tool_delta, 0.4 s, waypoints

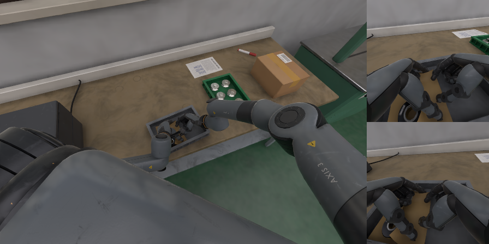R -14 704 377, -60 74 -29, -33 10 94, 23, tips 17 19 124, 26 74 125, 6 44 75, -13 40 67. L -41 703 366, 45 86 25, 55 -4 -84, 66, tips 16 11 122, 28 -100 125, 6 -44 75, -13 -41 66. Camera 1544, 0 86 51, 100 0 0

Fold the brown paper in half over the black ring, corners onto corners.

R500500500500500500502t500499499i500502500m500500500r500500501 L508497483500500500498t500500500i500505501m500500500r500500500
